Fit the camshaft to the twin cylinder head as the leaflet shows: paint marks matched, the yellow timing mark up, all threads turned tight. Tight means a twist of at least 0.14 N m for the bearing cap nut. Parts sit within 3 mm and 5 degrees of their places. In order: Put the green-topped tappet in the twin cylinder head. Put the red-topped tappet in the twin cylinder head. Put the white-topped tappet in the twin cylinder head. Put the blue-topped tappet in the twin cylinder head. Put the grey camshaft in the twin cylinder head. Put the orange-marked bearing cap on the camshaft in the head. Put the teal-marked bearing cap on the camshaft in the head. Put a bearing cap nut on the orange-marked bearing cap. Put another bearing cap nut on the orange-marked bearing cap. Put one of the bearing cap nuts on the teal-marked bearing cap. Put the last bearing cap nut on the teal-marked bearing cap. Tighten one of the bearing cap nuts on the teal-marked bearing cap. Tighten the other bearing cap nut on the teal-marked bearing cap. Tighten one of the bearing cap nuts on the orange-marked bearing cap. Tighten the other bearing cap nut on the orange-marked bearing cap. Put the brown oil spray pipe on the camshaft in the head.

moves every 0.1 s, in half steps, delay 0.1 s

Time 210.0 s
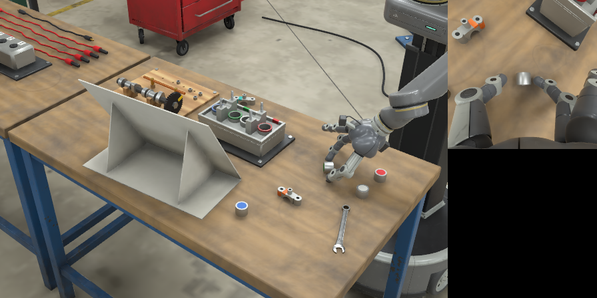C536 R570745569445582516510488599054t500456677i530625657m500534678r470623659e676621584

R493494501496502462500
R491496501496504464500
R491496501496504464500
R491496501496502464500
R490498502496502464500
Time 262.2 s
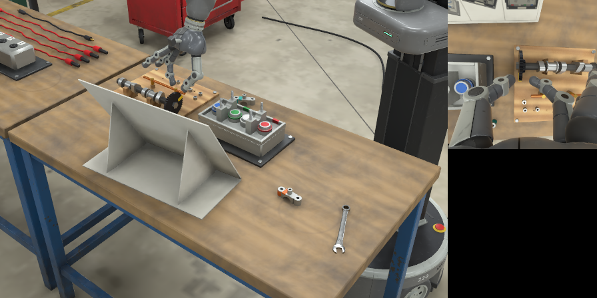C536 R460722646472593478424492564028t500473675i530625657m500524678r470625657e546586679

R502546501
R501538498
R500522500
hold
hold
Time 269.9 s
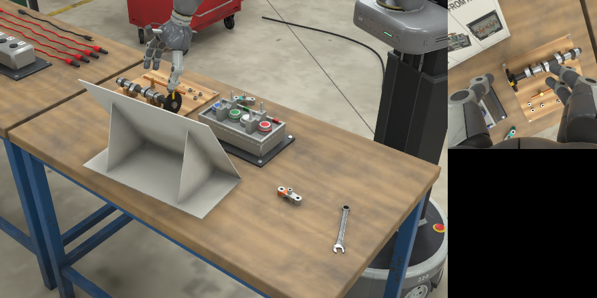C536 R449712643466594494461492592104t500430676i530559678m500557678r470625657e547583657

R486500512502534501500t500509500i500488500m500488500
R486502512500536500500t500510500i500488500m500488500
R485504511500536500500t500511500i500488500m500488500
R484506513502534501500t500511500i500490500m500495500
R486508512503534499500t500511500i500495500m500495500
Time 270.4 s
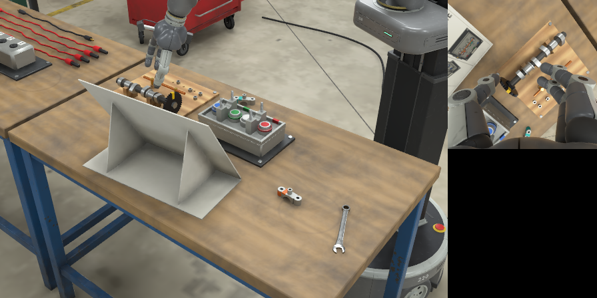C536 R444712647466594505495492600073t500443676i530541678m500539678r470625657e546587645

R485508511502534501500t500512500i500496500
R485512511502534501500t500512500i500498500
R484516513502534501500t500501500i500499500m500499500
R484518513502534501500t500502499i500496499m500496499r500497502
R484520513500534500500t500504500i500499500m500499500r500500499
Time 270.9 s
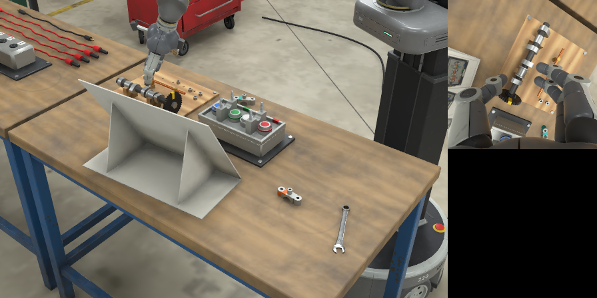C536 R440715651470594517528491596054t500458676i530535678m500535678r470625657e543596634

R484520513500534500500r500501499
R486522514502534501500t500505500
R485526511502532501500t500501500i500499500m500499500
R488528508500526500500t500504499i500497499m500497499r500496504
R492528508500518500500t500502500i500501500m500501500r500500501
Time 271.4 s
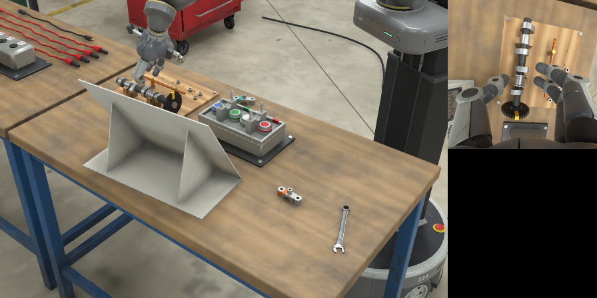C536 R436721655478594527558491581049t500462676i530534678m500534678r470625656e539611630

R496522505500508500500
R497512501500504500500
R499506502
R500502500
hold
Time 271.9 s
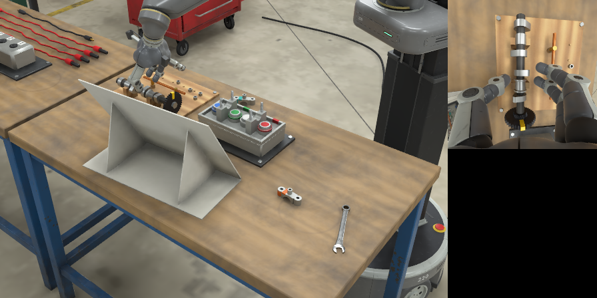C536 R435727656481594528565491575047t500463676i530534678m500534678r470624658e537618630

hold
hold
R500518500501498503500
R500536500
R501540498e493522506
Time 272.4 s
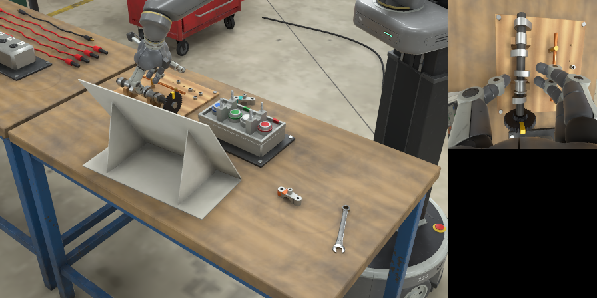C536 R435729656479594529565491576048t500463676i530534678m500534678r470624658e537618630

R498532499
R500526500
R502524501
R500514500
hold
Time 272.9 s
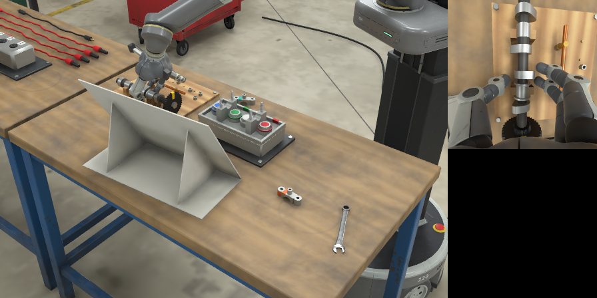C536 R435738655479594529565491576048t500463676i530534678m500534678r470624658e535624631

hold
Rt500504500i500496500m500496500
Rt500505500i500495500
Rm500496500
R500500500t500505500i500495500m500496500
Rt500504500i500495500m500496500
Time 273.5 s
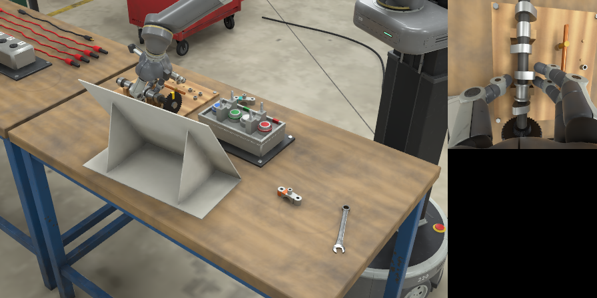C536 R435738655479594529565491576040t500467676i530530678m500531678r470624658e535625631

Rt500504500m500496500
Rt500504500i500495500m500496500
Rt500504500i500495500m500496500
Rt500504500i500501500m500496500
Rt500504500i500501500m500496500
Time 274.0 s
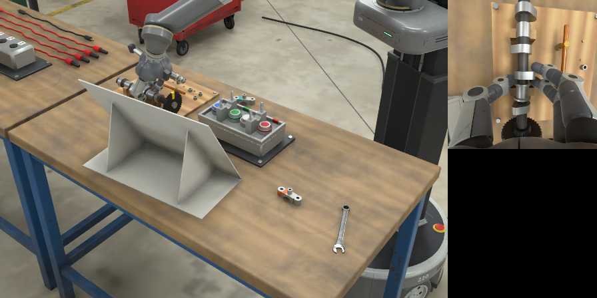C536 R435738656479594529565491576029t500473676i530525678m500525678r470624658e535625631

Rt500503499i500496499m500498499
Rt500510496i500488496m500492497r500497502
Rt500513495i500486496m500489496r500493506
Rt500514495m500489496r500491508
Rt500515494i500491497m500488496r500493506
Rt500517494i500490497m500487496r500494504
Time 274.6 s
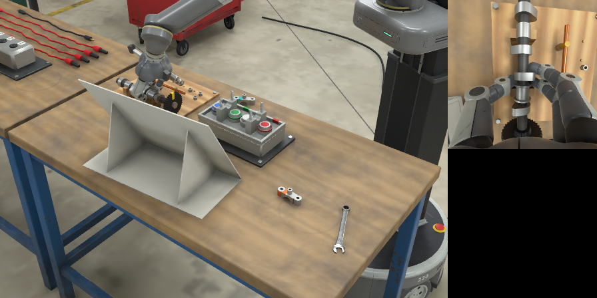C536 R435738656479594529565491576023t500476675i530519677m500522677r470616665e535625631

Rt500518493i500489496m500486495r500495503
Rt500519493i500488496m500485495
hold
hold
R500486500r500501499
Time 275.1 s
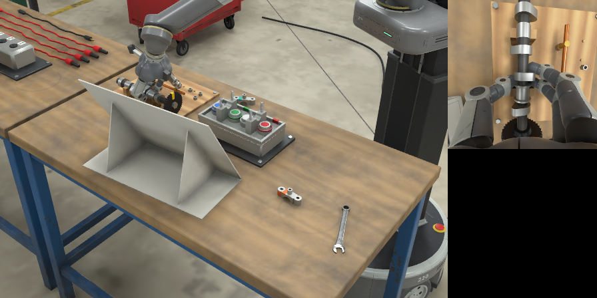C536 R435738656480594529565491576021t500477675i530519676m500522677r470607671e535625631

R500476500
R500468500
R500464500
R500466500
R501464498i500490497m500483493
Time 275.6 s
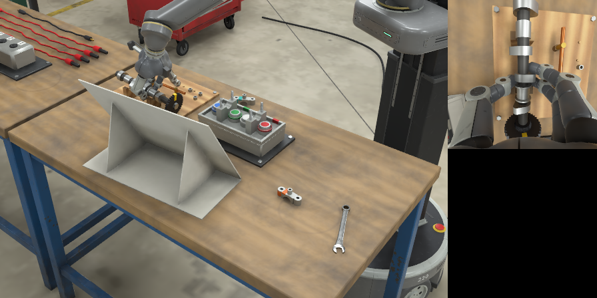C536 R435734656479594529565491576022t500477675i530518676m500523678r470602674e536622630

R503472497
R502480496
R503490499
hold
hold
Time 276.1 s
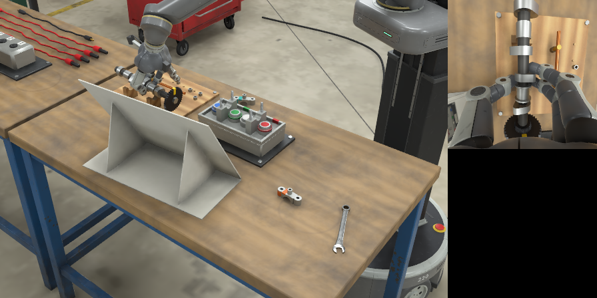C536 R435731655479593529565491576022t500477675i530518677m500523678r470602674e536619630

hold
hold
hold
R503490499
R503488499
hold
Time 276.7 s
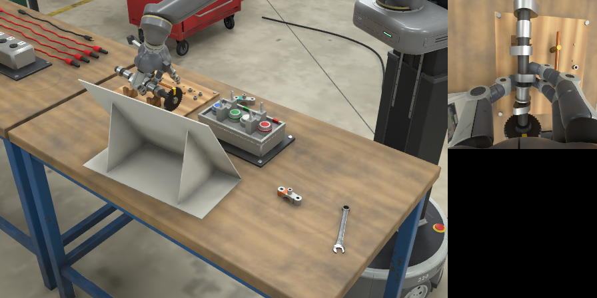C536 R435730656479593529565491576022t500477675i530518677m500523678r470602674e536619630

hold
hold
R503474499
R505454498
R511434494
R520428489
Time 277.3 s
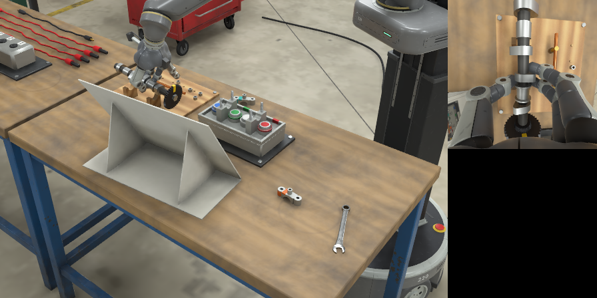C536 R435726655479593529565491576022t500477675i530518677m500523678r470602674e537616630

R534426481499500497500
R548430472
R559436466499502497500i500491498m500482493
R565446462499502497500
R569454459498502495500
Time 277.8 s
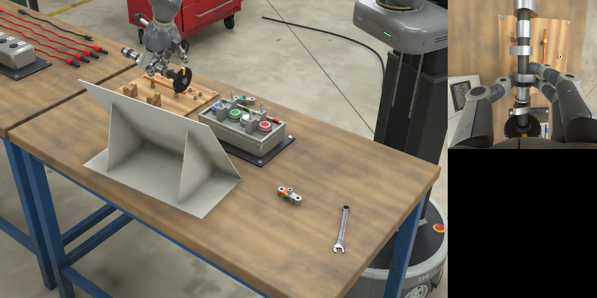C536 R445709649480594528565492576022t500477675i530518677m500523678r470602674e546598624

R571460458
R573464459
R576470458498500495500
R575476455e547456487
R574482457498502495500e547462485
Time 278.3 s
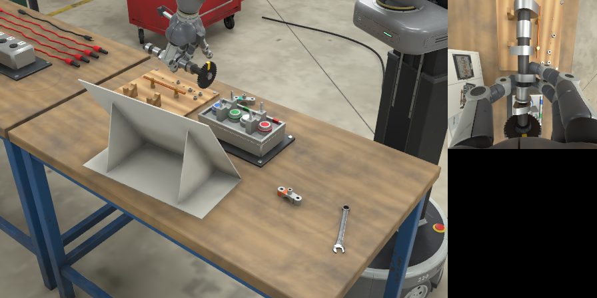C536 R465701638482595526565492576022t500477675i530519677m500523678r470602674e561583617

R577488456e546468482
R577492456500502496500e544472483
R577498456498502495500
R576502458
R574506457499500497500
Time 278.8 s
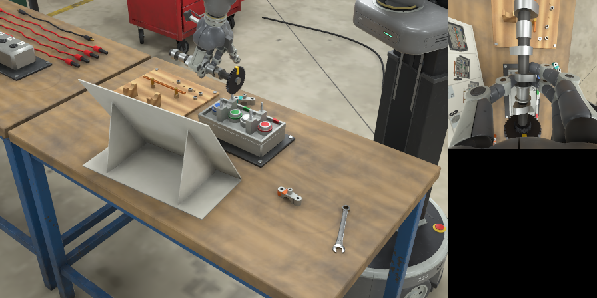C536 R485700626485596525566491575022t500477675i530519677m500523678r470602674e574573613

R574512457498500495500
R574516457
R571522460497502497500
R565530462
R558540465499500497500
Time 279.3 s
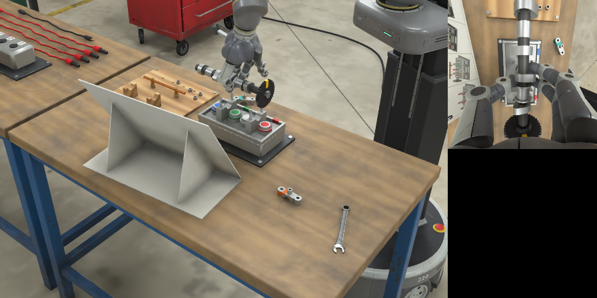C536 R506706614487597523566491575022t500478675i530519678m500523678r470602674e585570607

R542546476500500496500
R524544488
R510534496
R503520499
R500508500
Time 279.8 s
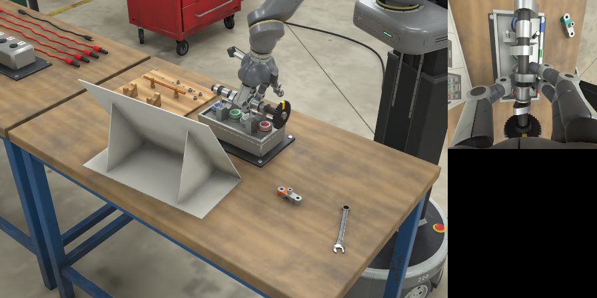C536 R515719608489597523566490575022t500478675i530519678m500523678r470602674e585576601

R503498499
R502494501
hold
hold
hold
R502496501
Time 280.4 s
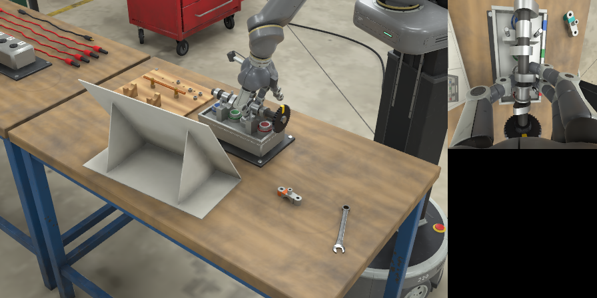C536 R515722608489597522566490575022t500478675i530519678m500523678r470602674e584577600

R503502499m500481492
R501506498
R500504500
R502502501499500502500
R502502501e493504501
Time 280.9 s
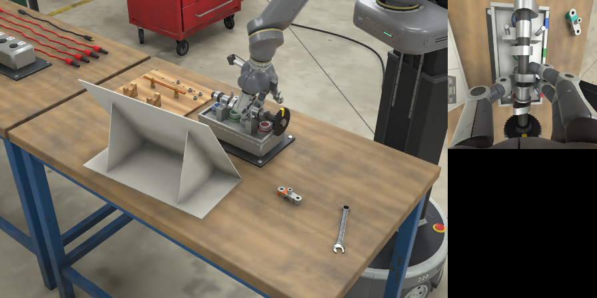C536 R515725608489597523566490575022t500478675i530519678m500523678r470602674e583579599

R502504501e491506501
R500504500e494506500
R503502499e496506500
R502508501t500513495i500493498m500486495r500505497e496506500
R502508501t500504498i500498499m500495498r500502499e496506498
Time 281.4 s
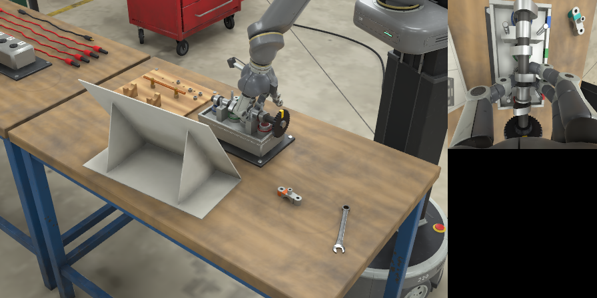C536 R515727608488597522566491575021t500478675i530519678m500523678r470602674e581580599

R502504501t500499500i500501500m500501500r500501500e499504497
Rt500497500i500502500m500502500e500504496
Rt500496500i500503500m500503500
Rt500496500i500504500m500504500
Rt500492501i500508500m500506500r500511493
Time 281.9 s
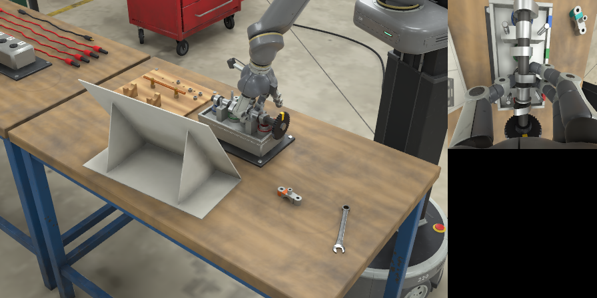C536 R515728609488597521566491575026t500475675i530521678m500525678r470602674e581581599

Rt500492501m500507500r500513491
Rt500492501m500506500
Rt500493501m500505500r500506495
Rt500491500i500505500m500508500r500513489
R502496501t500491500i500506500m500509500
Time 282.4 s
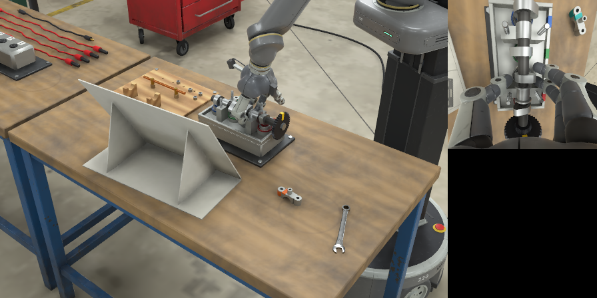C536 R515728609488597522566491575042t500466676i530529678m500532678r470612668e581581599

R499492502
R498488504t500501500
R498486504t500504500m500498500r500503497
R498474504m500495500r500503497
R499462502m500495500
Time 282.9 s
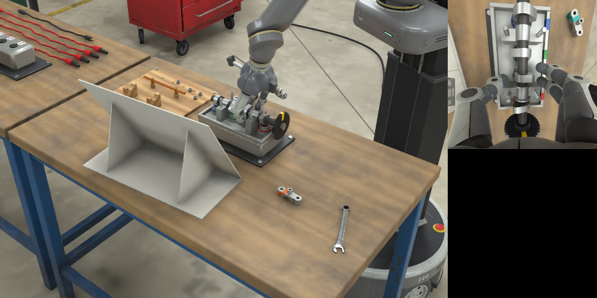C536 R515725609488597522566491575056t500461676i530535678m500540678r470621660e582579599

R498462499r500503497
R500470500m500498500
R498482499
R499490502r500503497
Rr500503497
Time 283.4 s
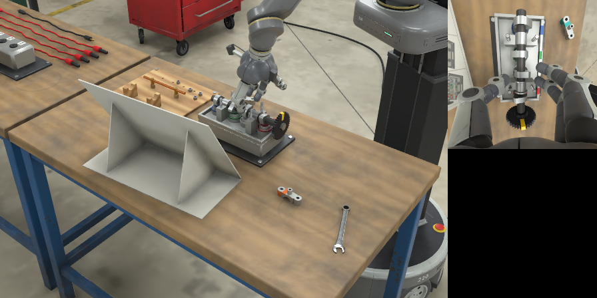C536 R514717609488597522566491575049t500463676i530535678m500535678r470618663e585574602

Rr500503497
hold
Rr500505496
hold
hold
Rr500505496
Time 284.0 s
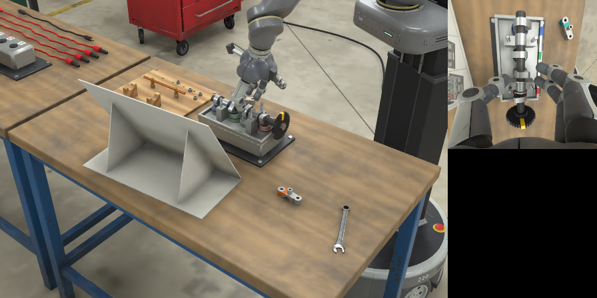C536 R514717609488597522566491575049t500463676i530535678m500535678r470619662e586574602

Rr500505496
R498500499
hold
hold
Rr500502498
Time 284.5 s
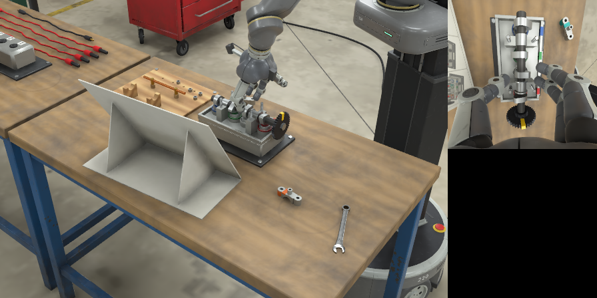C536 R514717609488597522566491575049t500463676i530535678m500535678r470623659e585574602

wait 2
Rt500492503i500512502m500508503r500503497
Rt500474506i500537503m500526505
Rt500456503i500571490m500541503
Rt500455498i500568483m500541498
Rt500466494i500551478m500532495
Rt500482495i500523486
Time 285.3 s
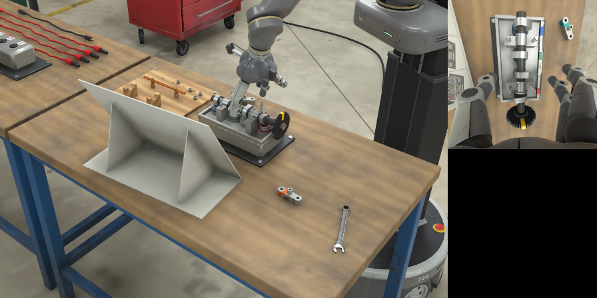C536 R514717609488597522566491575110t500433682i530587678m500567683r470623659e585574602

Rt500491497i500512491
hold
R501498498500498500500t500502499m500496499r500502498
R508482486498488506500t500512500m500488500
R514464471493478512500
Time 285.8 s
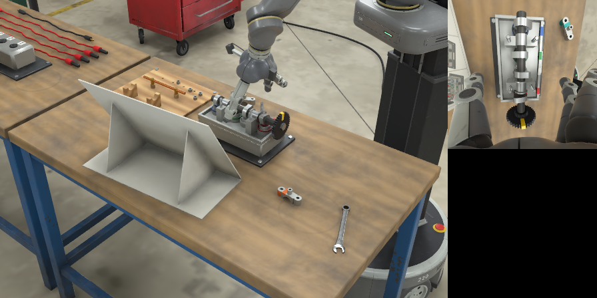C536 R514716609488597522565491575152t500408676i530623658m500589679r470622659e586574602

R520454463489472515500t500510499m500489499
R519454458489470515500t500508499m500490499
R518456458489468515500t500507499m500489499
R520458456489468515500t500506500m500488500
R520460456488468512500t500507500m500487501
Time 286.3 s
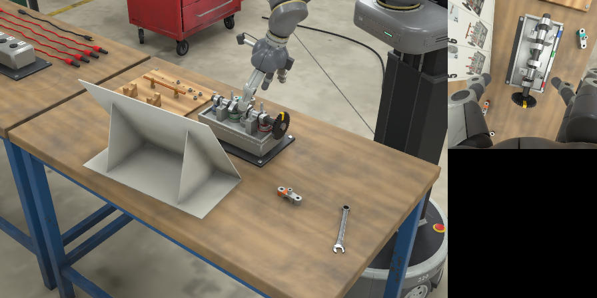C536 R518705598471595508543506590122t500424676i530623658m500570678r470622660e598562610

R518462456489468511500t500507500m500494501
R516466457489468511500t500508500m500495500
R519472454489466511500t500509500m500497500
R520474452492466510500t500509500
R520478452492464508500t500501500i500501499m500495500
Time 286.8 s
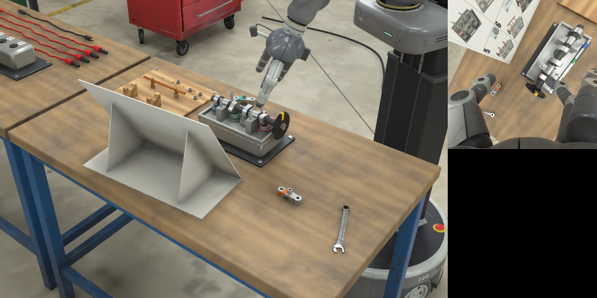C536 R523695585461591487511519598101t500434676i530623658m500558678r470622660e604553622

R519486449492464508500t500506500i500499501m500484499r500500499
R519492449494466508500t500503500i500502498m500500499r500503497
R520500446497464507500t500501500i500502498m500503500
R521510444499464508500t500502499m500508500r500505496
R520522446502466510500i500503497r500505496
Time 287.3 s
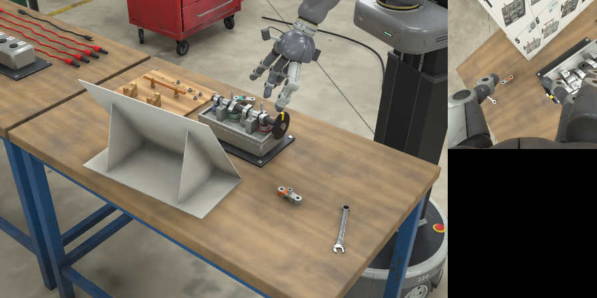C536 R529691570461587469475522594090t500440676i530623659m500553678r470620661e600551629

R523534445506466511500t500502500r500505496
R523546445509468515500r500502498
R520558446511470515500e514542415
R520570446510472517500
R520580447509472519500
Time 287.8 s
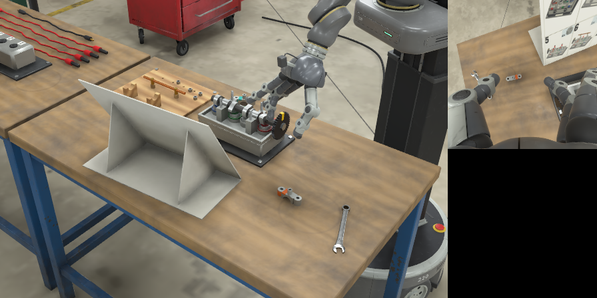C536 R535702555462585463444511582091t500441676i530622659m500556678r470624657e599559614

R518590456508476518500
R515596465506480516500
R509590478504488510500e515582422
R504578491502496505500e507570442
R501554498499498502500e500548463
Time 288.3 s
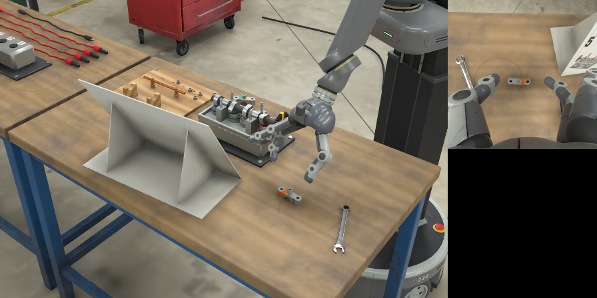C536 R539727543458582461428496569091t500441676i530622659m500556678r470625657e604580589

R499530502e498528480
R499514502e498514490
R499508502e497508497
Re498504499
hold
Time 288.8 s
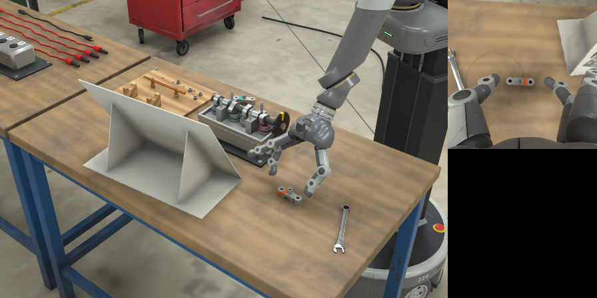C536 R539736543458582461427495568091t500441676i530622659m500556678r470625657e603587583

hold
R499516502
R499532502
R500536500
R500534500
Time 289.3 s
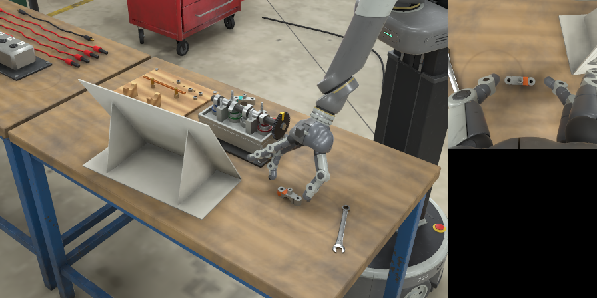C536 R539740543458582461427495568091t500441676i530622659m500556678r470625657e602591581

R500532500
R500526500500502500500
R500514500
hold
R499504502t500504500i500503498m500495500
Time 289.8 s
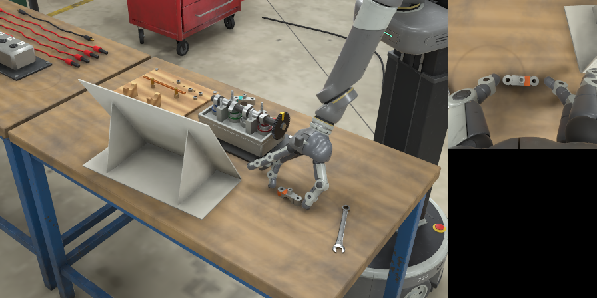C536 R539747543458582461428496569091t500442676i530622659m500556678r470625657e601597578

hold
Rm500495500
Rt500505500m500495500
Rm500495500
Rt500505500m500495500
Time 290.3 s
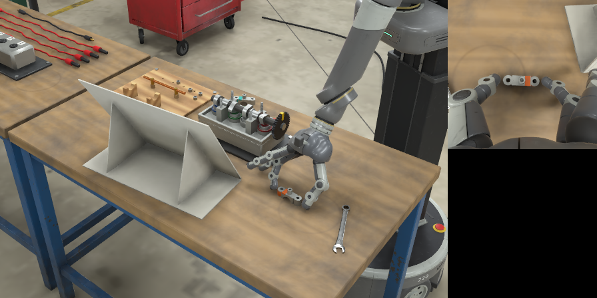C536 R539747543458582460428496569084t500443676i530624657m500550678r470625657e600597579

Rt500505500m500495500
Rt500505500m500495500
Rt500505500m500495500
Rt500505500m500495500
Rt500505500m500495500
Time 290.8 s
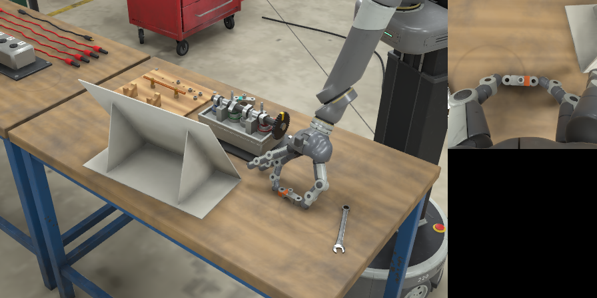C536 R539747543458582460428496569074t500446676i530625657m500543678r470625657e600597579

Rt500505500m500500501
Ri500498502m500493499r500498501
Rt500511499i500494505m500485497r500494505
Rt500515499i500493506m500478495r500493506
Rt500516499i500492506r500492506
Rt500517498i500492506m500479495r500492506
Ri500492506r500492506
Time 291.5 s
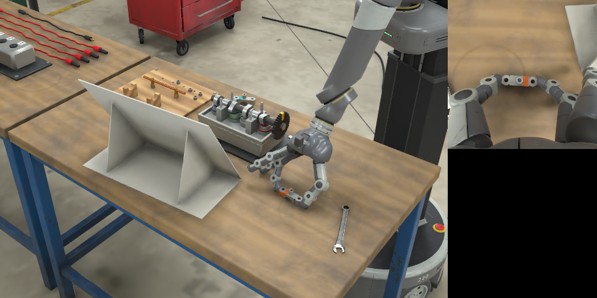C536 R539747543458582460428496569069t500447676i530617663m500539678r470616664e600597579

Ri500492505r500492505
Ri500492505r500492505
Rt500516499i500492505r500492505
R499494502i500492505r500492505
R499480502i500492504r500492505
